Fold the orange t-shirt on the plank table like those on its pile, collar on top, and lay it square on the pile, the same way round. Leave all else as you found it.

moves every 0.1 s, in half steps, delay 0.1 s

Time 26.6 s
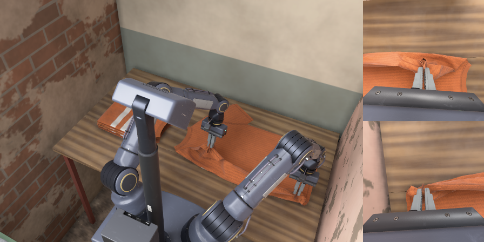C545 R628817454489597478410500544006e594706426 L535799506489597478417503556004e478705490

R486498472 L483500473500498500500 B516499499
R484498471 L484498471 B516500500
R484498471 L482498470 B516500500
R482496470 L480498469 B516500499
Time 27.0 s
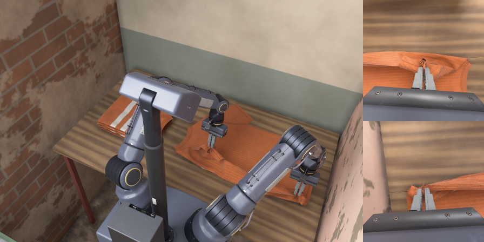C545 R629817453489597478410500544006e596702429 L535800506489597479417503556004e479701494

R482498470 L482498470 B516500499
R482498470 L483498468 B517500499
R482498470 L482498470 B517499500
R482498470 L482498470 B517499499
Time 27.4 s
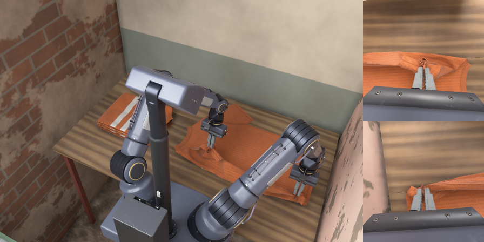C545 R628816453489597478410499544006e598699432 L535799506489597479417503556004e480697499

R483498468 L481498467 B518500499
R483498468 L481498467 B517500499
R481498472 L480500469 B517500500
R482498470 L481498467 B517500500
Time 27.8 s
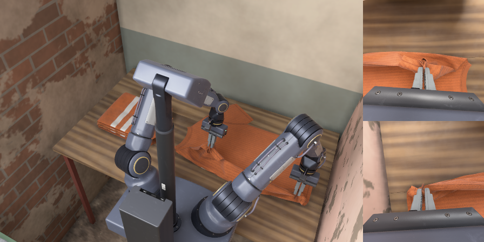C545 R628817453489597478410499544006e601696435 L535799506489597479417503556004e481694503

R484498471 L482498470 B517499499
R482498470 L482500470 B516499499
R482498470 L484498471 B516500499
R483496473 L484498471 B516500500
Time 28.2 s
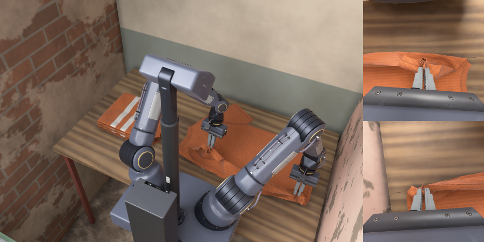C545 R628817453489597478410500544006e603694438 L535799506489597479417503556004e483691507

R483498473 L481498472 B516500500
R486498472 L483500473 B516500499
R485498474500498500500 L485500474 B515500499
R485498474 L485498474 B514499500
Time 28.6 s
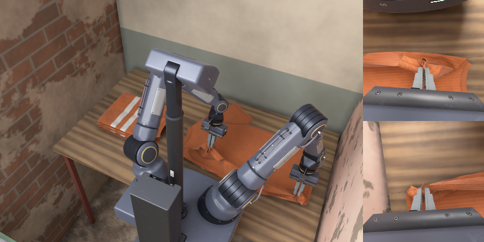C545 R628816453489597478411500545006e605691442 L535799506489597479417503556004e485689512

R485498476 L485498474 B513499500
R485498476 L485498476500498500500 B513500499
R485498476 L485498476 B513500499
R488498480 L486500479 B512500499
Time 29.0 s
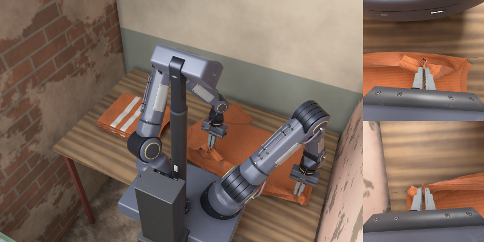C545 R628816453488597478410499544006e607690444 L535799506489597479417503556004e486687515

R488498480 L486500479 B511500500
R488498480 L488498480 B510500500
R487498482 L487498482 B510500500
R490498485 L491500484e495500502 B509500499
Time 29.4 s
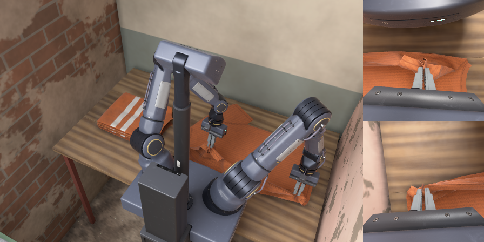C545 R628816453489597478410499544006e608688446 L535799506489597479417503556004e488685517

R491498486 L491500486 B508499499
R491498486 L490498485 B508499500
R493498487 L491498486 B507500500
R492500489 L492498489 B506500500
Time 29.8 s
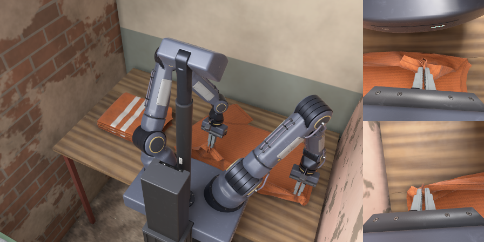C545 R628816453488597478410499544006e609688448 L535799506489597479417503556004e488685520

R491498491 L493500492 B504500500
R495498493 L495500493 B503500500
R497498494 L495498493 B503500500
R496498495 L496498495
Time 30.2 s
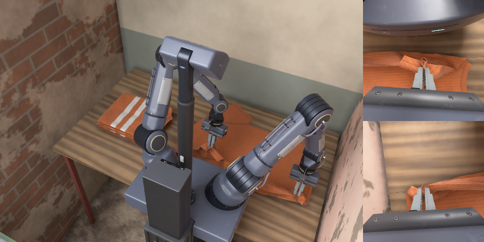C545 R628816453488597478410499544006e610687449 L535799506489597478417503556004e489684521

B502500500
hold
R498498499
hold
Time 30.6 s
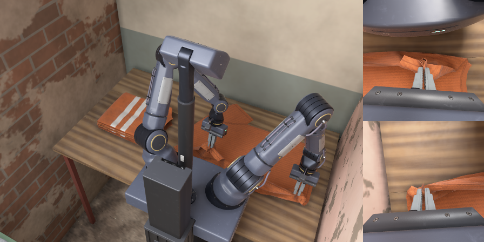C545 R628816453488597478410499544006e610687450 L535799506489597479417503556004e489684522

hold
hold
hold
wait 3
R500500504495500502500 L502500508495504502509
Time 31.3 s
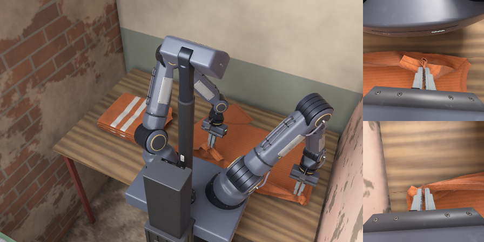C545 R628816454488597478410499544006e610687450 L535799506489597478417503556004e489684522

R503502511491500504497 L508504518487506502508
R505504516487500507500 L511508526485508503500
R506504514486500506500 L511510526483510502490
R506506514483498507500 L511514526483510502500
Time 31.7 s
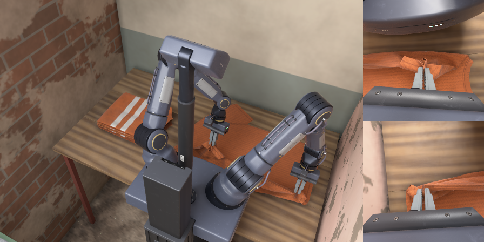C545 R629817456485595472410499544006e612690454 L537800510486595472419506559004e491688527

R506508514482498508500 L512518529480512503500
R505510516482500508500 L514520530479512505500
R506510514482500508500 L514524530479512505500
R504510514482500508500 L512530529478512502500
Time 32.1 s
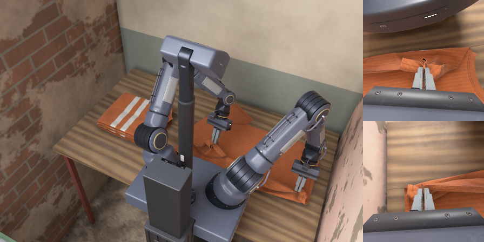C545 R631819460479588458410500544004e615696463 L541805517480588457425514565004e495698536

R505512512482500508500 L510534528478512502500
R503512511479500509500 L511540526478510502500
R503514511482500508500 L512544524478510502500
R502514508485500508500 L509544521479510500500
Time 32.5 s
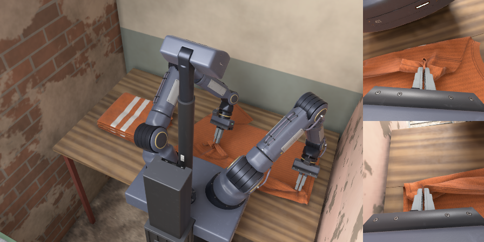C545 R633822462474580447410500544004e618705472 L544812523475581447430523567004e500712545

R502512505485500508500 L507544517481508501500
R500512504486500506500 L505542516484508500500
R500510504488500505500 L504534514488506501500
L502520505493504501500
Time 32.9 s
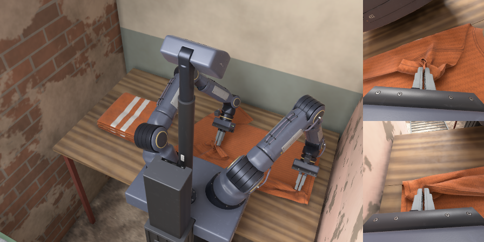C545 R633825464470572437410500544004e620714479 L546822527470571437434532568004e506728550

R498500499
hold
hold
hold
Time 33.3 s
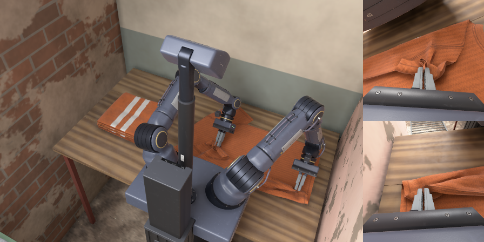C545 R633826464469570436410500544004e621716480 L546824528468569435435534568004e507732551

R499498497496500503509 L496500500498498504509
R500500496491500504500 L494500499494496506500
R500500496488500505500 L492502498491496509500
R498500495487498507490 L489502499490496510490
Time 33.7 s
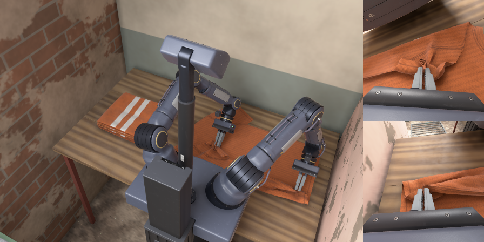C545 R634826464467566433410500544005e621718481 L546825528467566433433534566005e508734551

R498500495487498507500 L488502498491496513500
R499500493487500507500 L488502498491496513500
R499500493487500507500 L490502497491494513500
R499502493488500505500 L490502497492494511500
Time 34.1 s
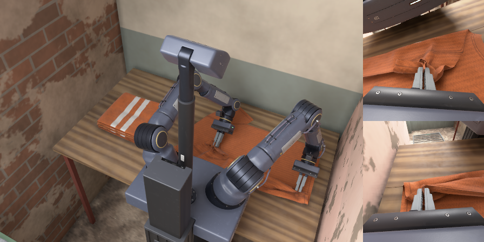C545 R634826463464557426410499544004e622724484 L544825528464558427427532561004e509739551

R498500495488500505500 L489502499491496509500
R500500496491500504500 L489502499491496509500
R499500497495500502500
hold
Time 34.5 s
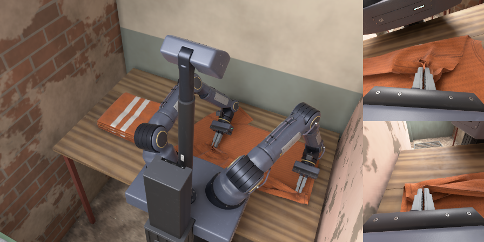C545 R634827462462550422410500544004e623730486 L542826528462550422423530556004e510744552

L498498499
hold
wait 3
R500498500500500500510 L499498502500500500510
R501498503500500500515 L500498504502500501514
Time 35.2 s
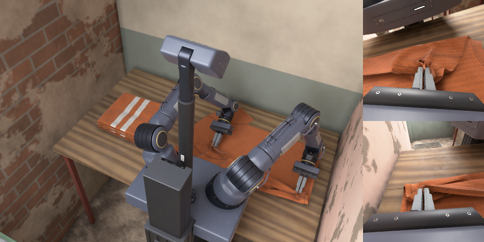C545 R634827462462550422410500544004e623730486 L542826528462550422423530556004e510744552

R503498506 L502500505
R504498509501500498523 L502500508500502500517
R506498510503500499500 L505498512501502498500
R509498514504500497517 L506498514504500497509
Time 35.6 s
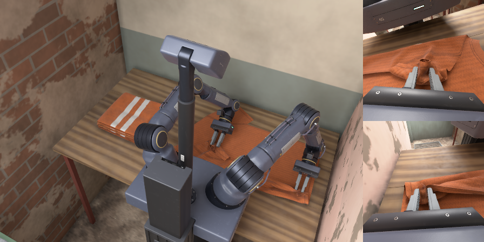C545 R636827464462550422410500544025e623731486 L543826530462550423423529557026e511745551

R511496517506500497500 L508496520506500497500
R513494523508500498510 L510494524506500497509
R514492525509500496500 L512492524509500496500
R515490526509500496500 L511492526509500496500
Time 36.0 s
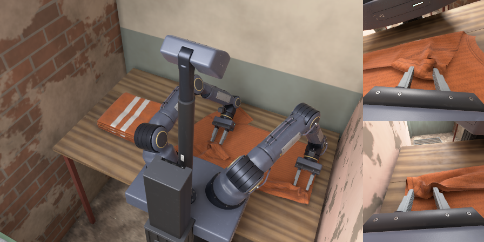C545 R639826468463555425410500544046e623730486 L546825535463555425424528558044e512745551

R514488525513500493500 L510490528513502493500
R512486524517500489504 L511488526517502489504
R511482526519500490500 L512482524520502488500
R513478527521500491500 L512478524520504488500
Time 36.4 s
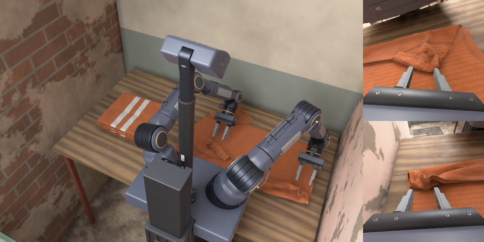C545 R642824474467565431410500544050e622726484 L549823541466565432426526562048e512741550

R512476524522500489500 L511476526518504487500
R511472526522500489504 L511472526518502487504
R511468526521500491500 L514468525520502488500
R513466527521500491500 L514466525521502486500
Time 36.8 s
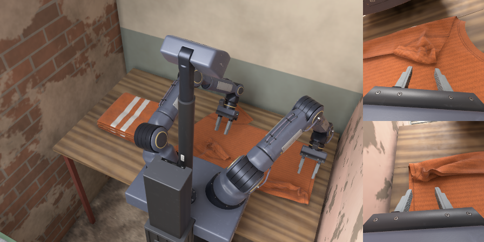C545 R645818480472577443410500544054e620717480 L552817547471577443430524567052e510732549

R511466526519500490500 L513464527518502487500
R511464526519500490500 L514464525517502489500
R506476514512500495500 L506478514511502492500e490482497
R501490503504500497500 L500492504504502497503e494500503
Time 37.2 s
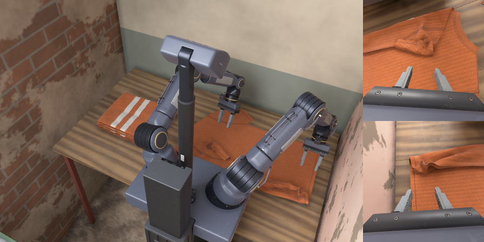C545 R648811486478586455410500544054e618708475 L555810552477586455433520572052e508722547

hold
L498500499500500500500
hold
L496498498
hold
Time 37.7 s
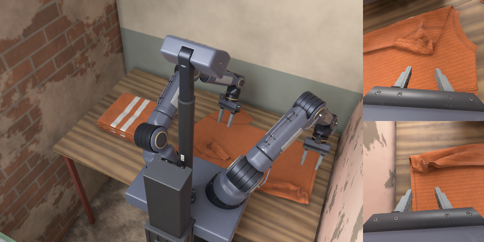C545 R648811486478587455410500544054e618706475 L555810553478587455434520572055e507722547

hold
R487500482506500497497 L486500479506502497500
R476500464512500495494 L474502459512504490500
R471496457514500494500 L469500452515506490500
R472498460513500493494 L470502454514506491500
